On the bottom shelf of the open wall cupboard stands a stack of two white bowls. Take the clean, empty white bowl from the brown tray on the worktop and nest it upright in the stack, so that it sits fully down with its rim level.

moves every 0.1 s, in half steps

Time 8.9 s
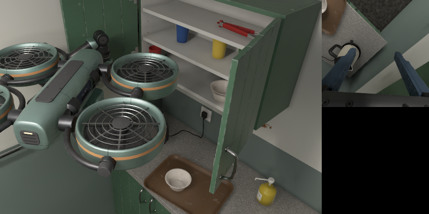C536 R436700573500600500401500515080e381671536

R500500500500500500460
R504508501504486497460e494492489
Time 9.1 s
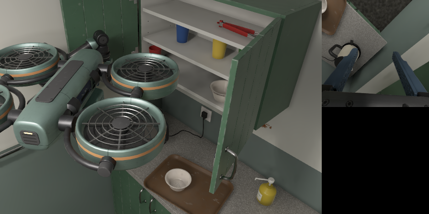C536 R437700573501600500401501513064e381671536

R511522502507464493466e483492477
R515530505512446487500
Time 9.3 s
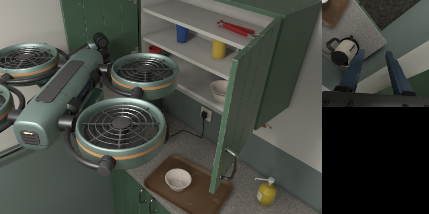C536 R438703574504600504400504497038e379670534

R518536507513436485500
R520536508513430481500
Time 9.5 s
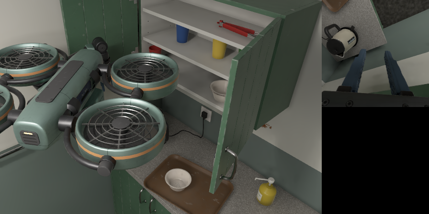C536 R440707575508599511405510472038e376671531

R523534512514430477500
R525532513513430473500
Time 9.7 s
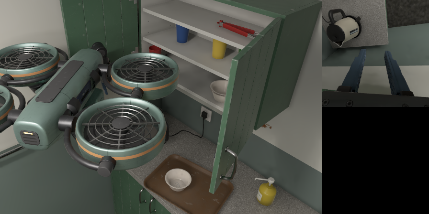C536 R443711576513597519417521449038e374672528

R525530515513432471500
R528526517512432467500
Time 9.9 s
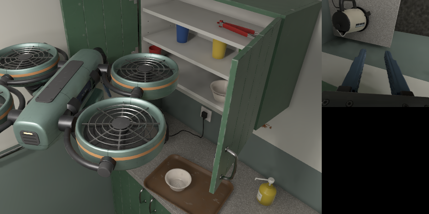C536 R446714578518595527436532430038e371673526

R529522521509434464500
R529518523508438458500
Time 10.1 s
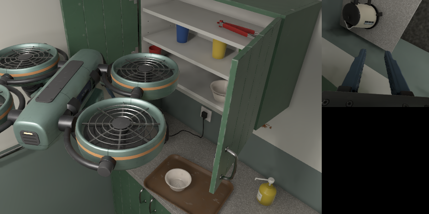C536 R449717580523590535460542419038e369674524

R531514524509440455500
R532512528507442452500
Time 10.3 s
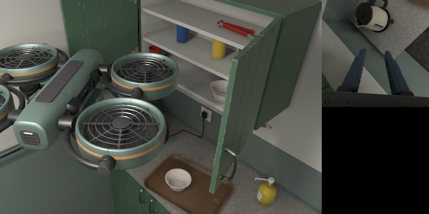C536 R453718583530584545487550414038e367676522

R534508530506446446500
R537504531505450442500
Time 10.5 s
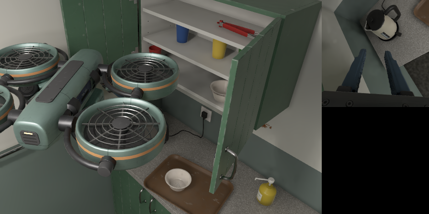C536 R457719586537576553515551415038e366679521

R537500533502452440500
R538498535502458436500
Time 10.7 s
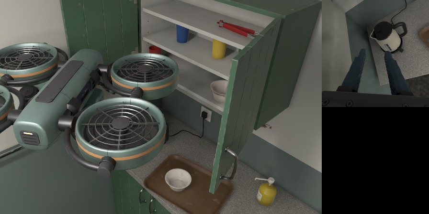C536 R461719590544567560541545421038e365685521

R538494537501462434500
R540490537499468433500
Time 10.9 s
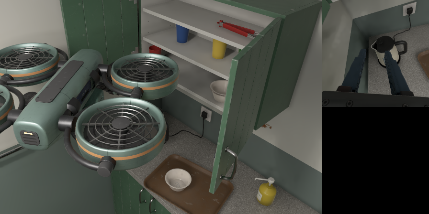C536 R465718594551554567561532428038e364694523

R540488539498472429500
R541484541498478427500
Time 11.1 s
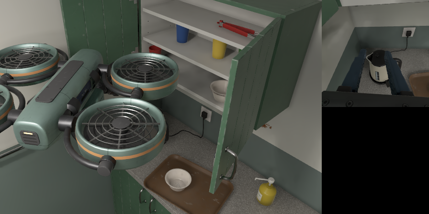C536 R470717599557540571574512434038e366708525

R541482541498482427500
R538482539496486427500
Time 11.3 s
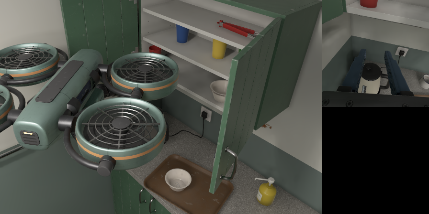C536 R474715603562525574578490438038e371725525

R538484535493490426500
R536488527491490426500
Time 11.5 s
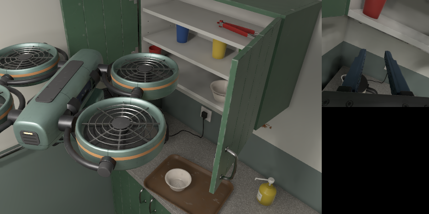C536 R478713607564509576574466442038e380740524

R532494518489486427500e618632456
R524504506490486439500e618608446
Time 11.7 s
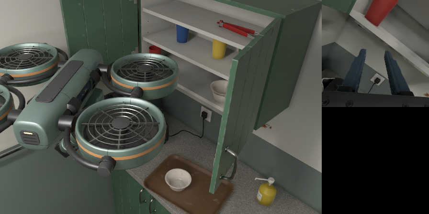C536 R482713608561496579565445447038e392755519

R517510493490490459500e614586439
R510514488490490471500e623570431
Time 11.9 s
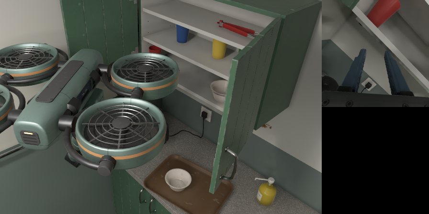C536 R483714607557491582558435452038e404765513

R509516486491490473500e631556423
R509514486493492473500e631538423
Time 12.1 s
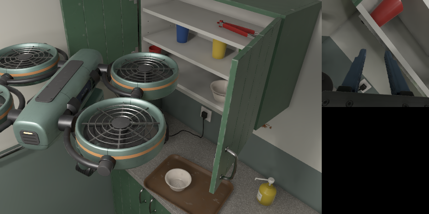C536 R484715606553488584553427456038e419771504

R511526482489492476500
R513536473487490478500
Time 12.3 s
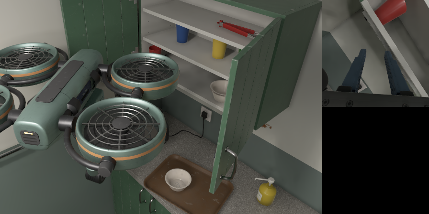C536 R485719603549487586547421461038e432774495

R514534467489490478500
R515536462489490476500
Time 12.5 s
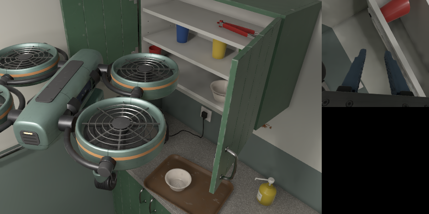C536 R487723599545487588542416466038e445772483

R519548453487490474500e589456384
R523564440485490474500e580438370
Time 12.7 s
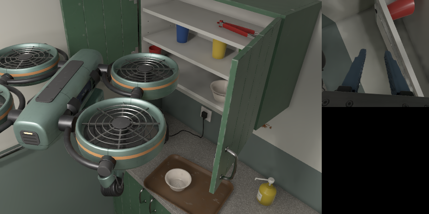C536 R489728594540487591534410472038e455768470

R527572431485490474500e550430374
R528576427486492478500e517436391
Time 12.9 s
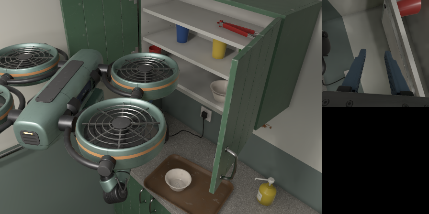C536 R492737586536489593526406478038e460760456

R526576427486492482500e484452409
R526576425485494485500
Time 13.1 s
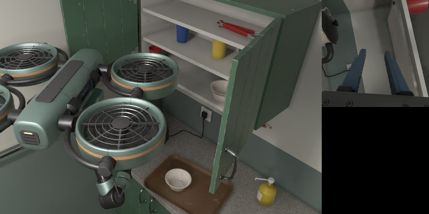C536 R495745577532492594521403484038e459755446

R528576423487496486500
R526574425489496488500
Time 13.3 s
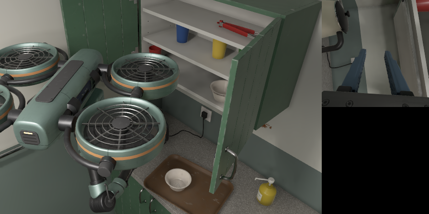C536 R498754569531494595516402489038e450754440

R526574425490496490500
R526574424490496492500
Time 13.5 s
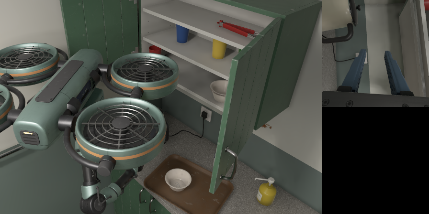C536 R501762560529497596513401493038e441755438

R527574421491498494500e455498489
R527574421491498494500
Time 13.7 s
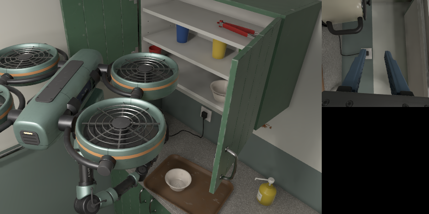C536 R504770551529500596510401497038e436755437

R527572419491498494500
R525572420491500496500
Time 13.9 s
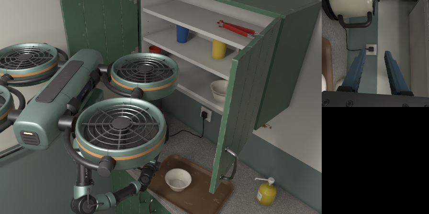C536 R507778542528502596508400500038e432755437

R525574420491500496500
R527574419491500496500e498502502
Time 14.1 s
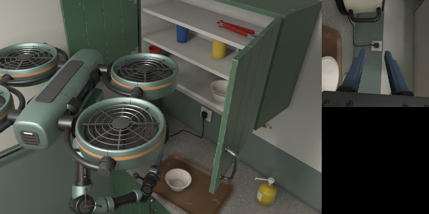C536 R509787533528505596506400503038e430755437

R527574419491500498500e509502502
R525574422491502498500e514504507
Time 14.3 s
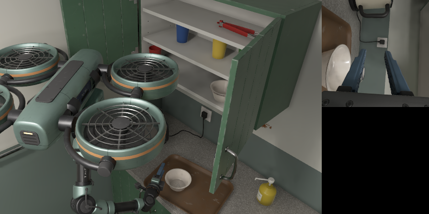C536 R512795524529508595505400507038e431756438

R525566432494502499500
R522554447494500499500
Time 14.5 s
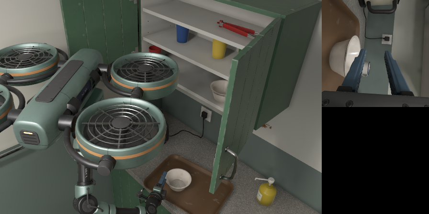C536 R515802517529510595505400508038e433756439

R519548462494500499500
R518542470494502499500
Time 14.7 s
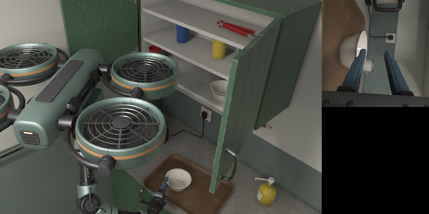C536 R517807513529511595505401511038e436757440

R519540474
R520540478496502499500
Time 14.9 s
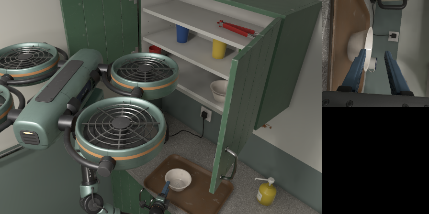C536 R519811510530513595504401512038e438758442

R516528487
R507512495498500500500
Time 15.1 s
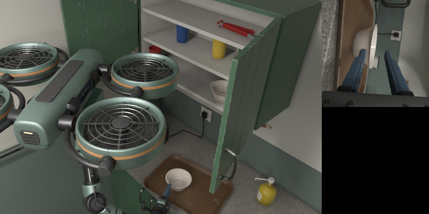C536 R520814509530513594504401513038e441759444

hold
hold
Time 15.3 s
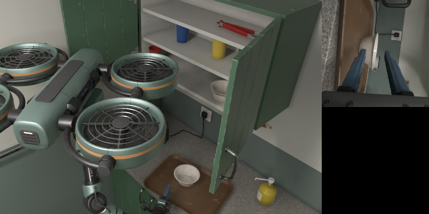C536 R520814509530514594504401513038e441759444

hold
R502500502
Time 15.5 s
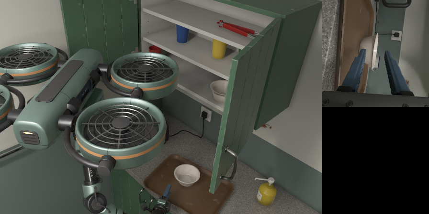C536 R520814509530514594504401513038e441759444

R519506513502500500500
R538512525504500499500e538516535
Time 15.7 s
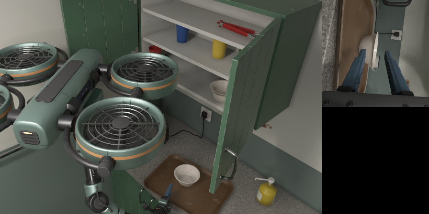C536 R523815510530513595504401512038e443760445

R549516539506500499500
R551516549506500499500
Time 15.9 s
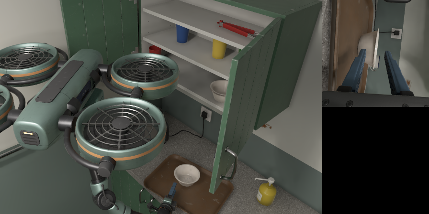C536 R529816515530510595504401510038e449762450

R543512551504500499500
R529508545502502498500e531508543
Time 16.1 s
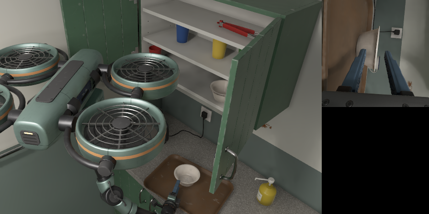C536 R533817521529509595503400508038e456762456

R519504533e514508530
R511502522
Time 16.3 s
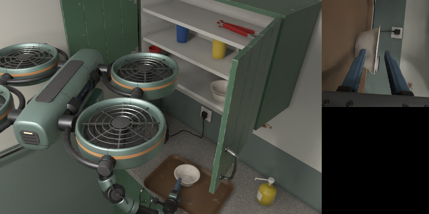C536 R535818524530509595502400508038e458763460

R506502511
hold
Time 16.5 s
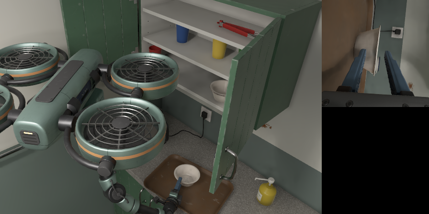C536 R535818525530509595502400508038e459763460

R500500500
R500500500500500500462
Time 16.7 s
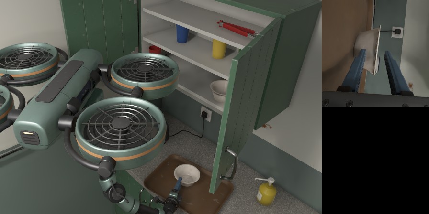C536 R535818525530509595502400508038e459763460

R500500500
hold
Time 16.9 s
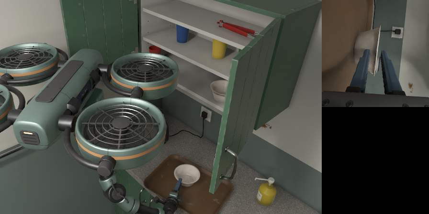C536 R535818525530509595502400508015e459763460

hold
hold
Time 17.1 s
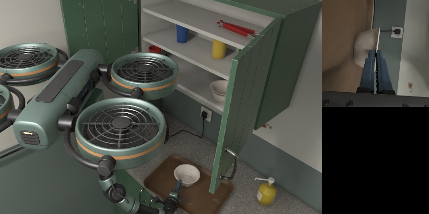C536 R535818525530508595502400508003e459763460

hold
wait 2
R500486500
